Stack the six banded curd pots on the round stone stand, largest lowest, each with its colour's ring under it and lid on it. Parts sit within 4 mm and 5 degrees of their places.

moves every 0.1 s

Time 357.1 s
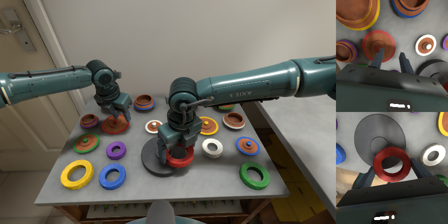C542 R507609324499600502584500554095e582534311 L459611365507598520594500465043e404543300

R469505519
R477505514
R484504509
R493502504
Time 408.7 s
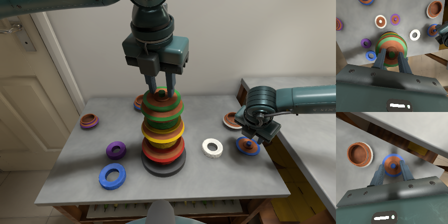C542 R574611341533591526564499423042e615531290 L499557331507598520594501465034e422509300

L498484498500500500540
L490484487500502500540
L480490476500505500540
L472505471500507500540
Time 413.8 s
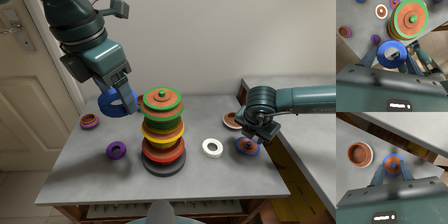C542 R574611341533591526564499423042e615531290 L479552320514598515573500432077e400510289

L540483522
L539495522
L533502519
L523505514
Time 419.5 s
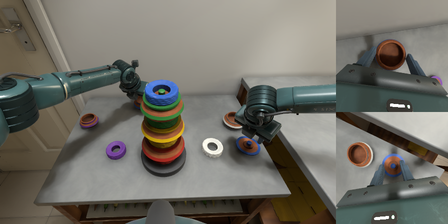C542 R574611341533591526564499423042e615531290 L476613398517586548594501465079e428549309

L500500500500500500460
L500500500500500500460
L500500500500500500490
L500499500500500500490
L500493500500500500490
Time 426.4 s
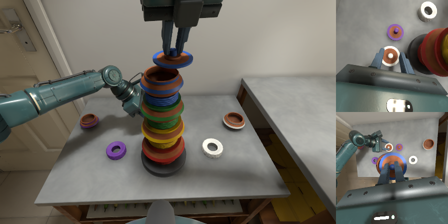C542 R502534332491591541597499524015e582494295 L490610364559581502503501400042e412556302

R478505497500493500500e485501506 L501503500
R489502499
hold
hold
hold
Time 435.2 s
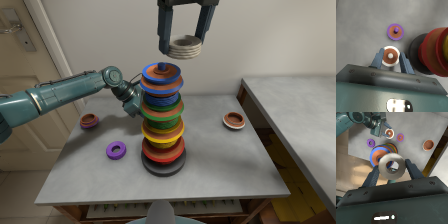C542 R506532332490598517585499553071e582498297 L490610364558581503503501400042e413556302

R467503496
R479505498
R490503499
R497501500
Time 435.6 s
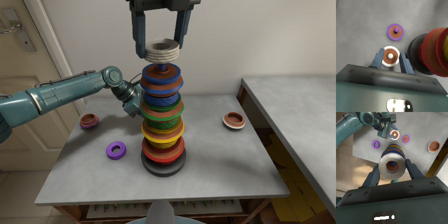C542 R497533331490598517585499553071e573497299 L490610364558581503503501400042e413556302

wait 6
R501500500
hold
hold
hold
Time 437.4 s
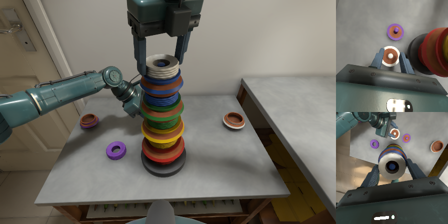C542 R498542330490598518585499553081e575499301 L490610364558581503503501400042e413556302

hold
R500497500
R500487500
R502477501500501500500
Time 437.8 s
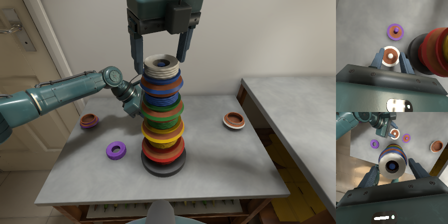C542 R498540330490598517585500553087e575499300 L490611364558581502503501400042e413556302

R514475507501504500500
R529480515501507500500
R541488521501509500500
R546499523501510500500e530504491
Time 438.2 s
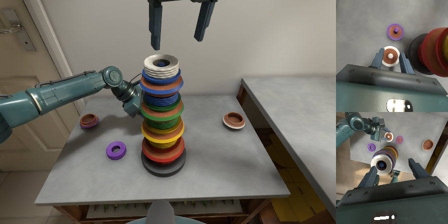C542 R509531336491598520589499545087e581497298 L490610364558581503503501400042e413556302

R546512524502510500500
R543522523502510500500
R536533520502510500500
R531541518502510500500
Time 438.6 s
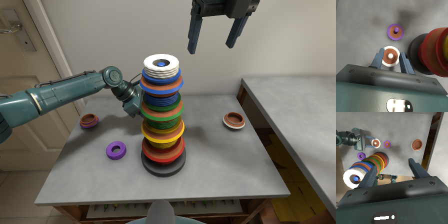C542 R527540346494597523595498531087e594503295 L490610364558581503503501400042e413556302

R527545516502510500500
R525547515501510500500e517519499
R523547514501510501500e515519499
R523546514502510501500e514519499
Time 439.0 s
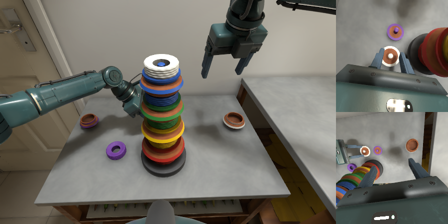C542 R539561353497597526599498516087e602513295 L490610364558581503503501400042e413556302

R525546515502510500500
R525546515502510500500
R526546515502510500500
R527545515502510500500
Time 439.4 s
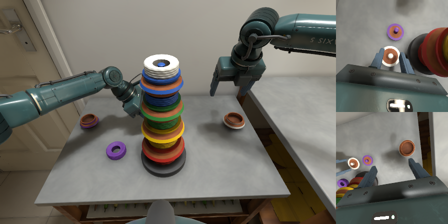C542 R550582359501596529600498500087e607522295 L490611364558581503503501400042e413556302

R527544515502510500500
R528544515502510500500
R527540515501510500500e502514501
R524534513501508501500
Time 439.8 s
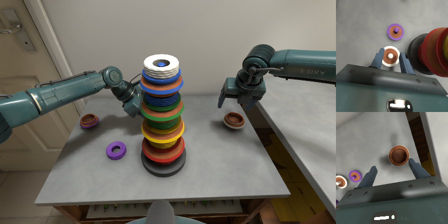C542 R562601366506595530599499485087e609530295 L490611364558581503503501400042e413556302

R518525510501506500500
R513517507501504500500
R505508504501502500500
R502502501
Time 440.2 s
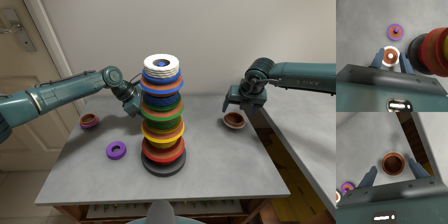C542 R568609369508595531598499478087e609534296 L490610364558581503503501400042e413556302

hold
hold
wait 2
R500508500
R500516500
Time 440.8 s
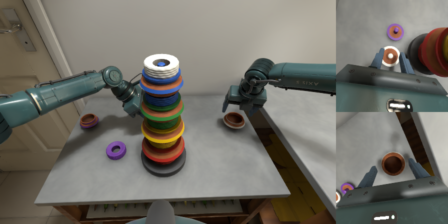C542 R568610369508595531598499478087e609534296 L490610364558581503503501400042e413556302

R500517500
R500512500
hold
R500502500
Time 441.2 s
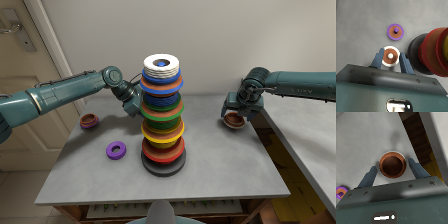C542 R568615369508595531598499478087e608537297 L490610364558581503503501400042e413556302

hold
R500500500500500500460
R500500500500500500460
R500500500500500500460
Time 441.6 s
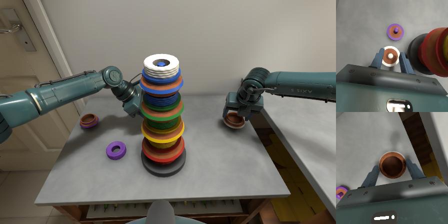C542 R568615369508595531598499478070e608537297 L490610364558581503503501400042e413556302

R500500500500500500460
R500500500500500500460
R500500500500500500490
R500496500500500500490
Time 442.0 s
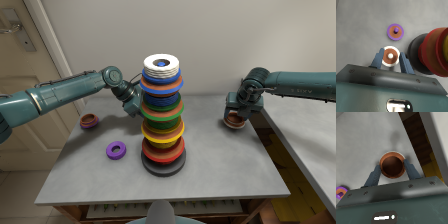C542 R568615369508595531598499478063e608537297 L490610364558581503503501400042e413556302

R500490500500500500490
R496480498500499500500
R489469494500497500500
R483461491500495500500
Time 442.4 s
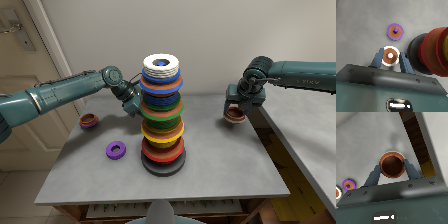C542 R565605367507595532598499481063e609533296 L490610364558581502503501400042e413556302

R479456488500495500500
R476455487500494500500e498478497
R475455487500494500500e496477498
R475454487500494500500
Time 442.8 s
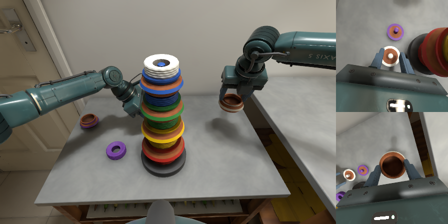C542 R555585362504595532599499490063e609524294 L490610364558581502503501400042e413556302

R476455486499494500500
R476455486499494500500
R476455486500494500500
R476456487500494500500
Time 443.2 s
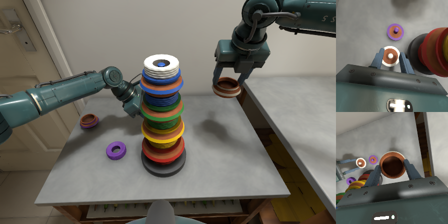C542 R544565356501595532600499499063e605516294 L490611364558581502503501400042e413556302

R476455487500494500500e487478499
R477453487500494500500e486476498
R477454487500494500500e485478498
R476455487500494501500e483479499
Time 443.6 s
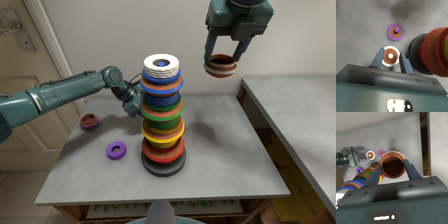C542 R533544350498595532600499509063e599506293 L490610364558581502503501400042e413556302

R475456486500494500500
R473458484500494500500
R468462482500494500500
R463469481500494500500
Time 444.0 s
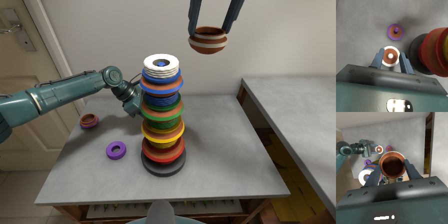C542 R520527343495595531598499518063e590497293 L490610364558581503503501400042e413556302

R458479479500494500500
R458489478500494500500e473486500
R460499480500495500500
R467505484500496501500
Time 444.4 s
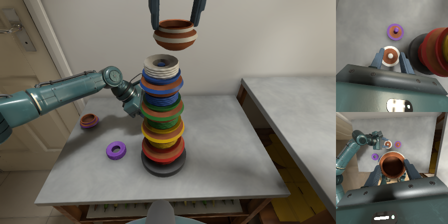C542 R502523334493595531597499526063e577491294 L490610364558581503503501400042e413556302

R476507489500497501500
R487505493500498500500
R495502497
hold
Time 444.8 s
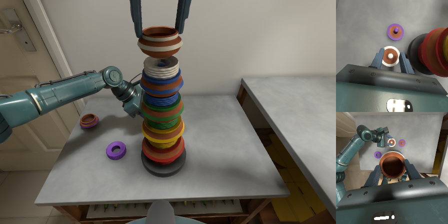C542 R497525331492595531596499528063e573491295 L490610364558581503503501400042e413556302

hold
hold
R500504500
R500508500
R501509500
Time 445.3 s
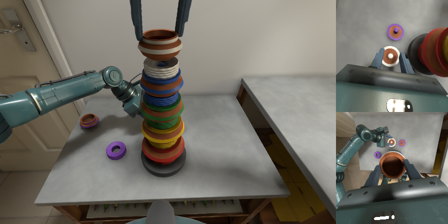C542 R497527331492595531596499528063e573492295 L490610364558581503503501400042e413556302

R500508500
R500506500
R500504500500500500518
R500502500
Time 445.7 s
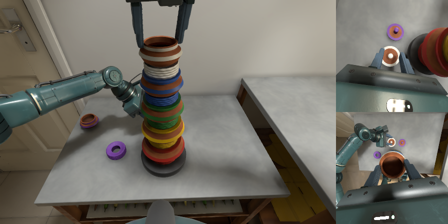C542 R497529331492595531596499528068e574493296 L490610364558581503503501400042e413556302

hold
hold
R500499500
R500493500
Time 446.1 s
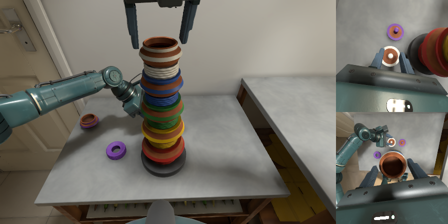C542 R497530331492595531596499528081e574493296 L490610364558581503503501400042e413556302

R500486502
R501482513499499499500
R503484527497498499460
R507497537497497499500
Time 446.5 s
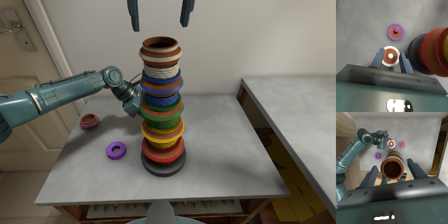C542 R498523337492595529596499530078e570492297 L490610364558581503503501400042e413556302

R512512542497496498500e493512510
R516524539497496498500
R517533533497497499500
R517539527497497499500
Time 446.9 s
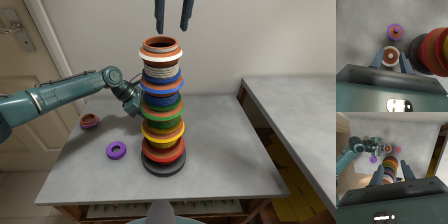C542 R504532354493597523594499535042e569499302 L490610364558581503503501400042e413556302

R516543522497496498500
R513545517497496498500
R511548514497497499500
R510550511497497499500
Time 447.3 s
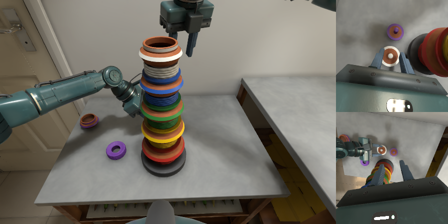C542 R510552362494598518591499540041e573510307 L490610364558581503503501400042e413556302

R507550508497496498500e503521508
R505551506496496498500e501521507
R503550504496497499500
R501551502497497499500
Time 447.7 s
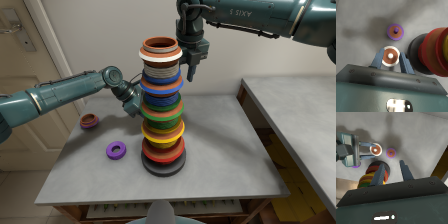C542 R513575365495599511589499546041e574520310 L490610364558581503503501400042e413556302

R500551501497496498500
R498551500497496498500
R496550499497497499500
R495546498497497499500
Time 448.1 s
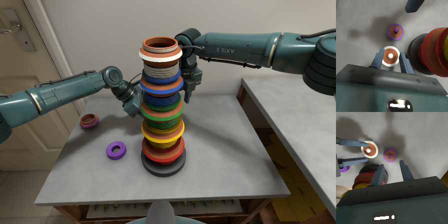C542 R512598365497600506586499550041e571532313 L490610364558581503503501400042e413556302

R495540497497497499500
R496530497498498499500
R497520498499499499500
R498510499
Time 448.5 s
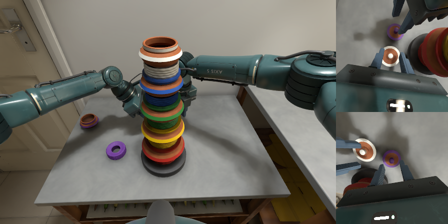C542 R510612363499600503585500553041e567540314 L490610364558581503503501400042e413556302

hold
hold
hold
hold
L500509500
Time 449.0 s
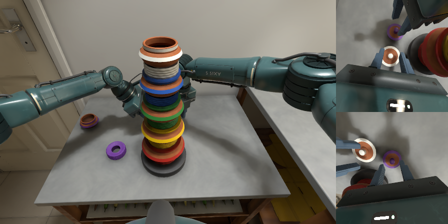C542 R510612363499600503585500553041e567540314 L490611364558581503503501400042e413556302

L499518500499500500500
L500519500
L500513500
L500507500
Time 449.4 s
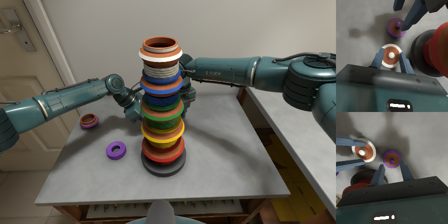C542 R510612363499600503585500553041e567540314 L490618364558581502503500400042e414560302

hold
hold
L500500500500500500460
L499500500500500500460
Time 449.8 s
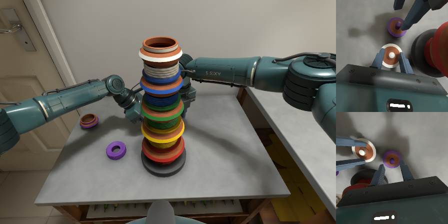C542 R510612363499600503585500553041e567540314 L490618364559581502503500400035e414560302

L499500500500500500461
hold
hold
hold
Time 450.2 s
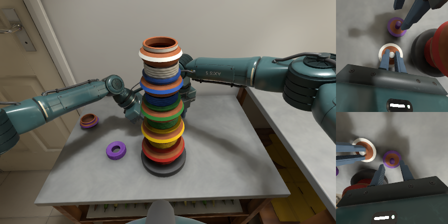C542 R510612363499600503585500553041e567540314 L490618364559581502503500400015e414560302

L500499500
L501493500
L499485499
L490476496500498500500
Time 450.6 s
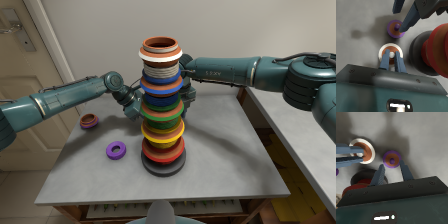C542 R510612363499600503585500553041e567540314 L489614364558581502504500400015e413559302

L481468493500495500500
L476461491500494500500
L475457489500493500500e469477485
L476454489500493500500e472473485
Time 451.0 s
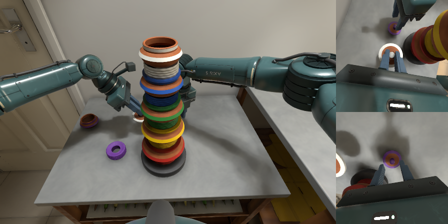C542 R510612363499600503585500553041e567540314 L478596360558581509514501401015e401551297

L480452490500493500500
L486451492499493500500
L490449493499493500500
L494449494500493500500
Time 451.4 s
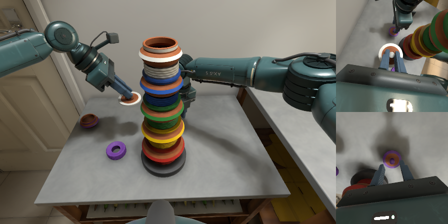C542 R510612363499600503585500553041e567540314 L472574356556581515525500403015e393541291

L498448495500493500500e496476495
L502448495500493500500e501473498
L505448496500493500500e504473499
L508448496500493499500e507474501
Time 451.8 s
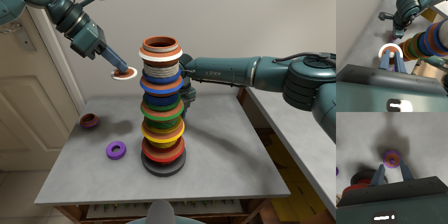C542 R510612363499600503585500553041e567540314 L473550354554581521536500407015e393529290

L510448495500493499500
L513449493500493500500
L516451492500493500500
L519454489500493500500e516471501
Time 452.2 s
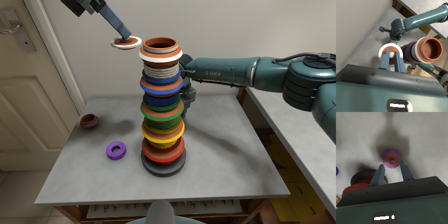C542 R510613363499600503585500553041e567540314 L480528351552581527546500411015e398518291

L523457485500492500500e517470499
L528465478500492500500e517473498
L531476473500493500500e515477497
L530490470500494500500e511483497
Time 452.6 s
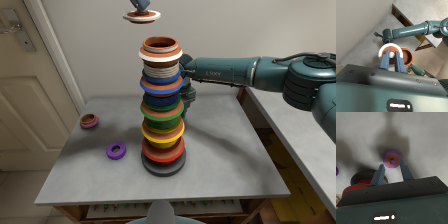C542 R510612363499600503585500553041e567540314 L492515340548581533556500417015e405506290

L526503471500495500500e506489497
L518509478500496500500
L511509486500497500500
L505506493
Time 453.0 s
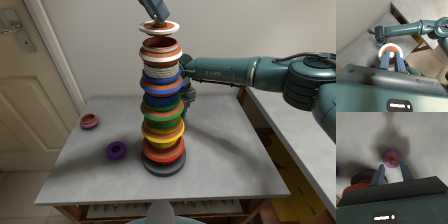C542 R510612363499600503585500553041e567540314 L500518331546581536561501421015e407502289

hold
hold
L500499500
hold
hold
L500499500
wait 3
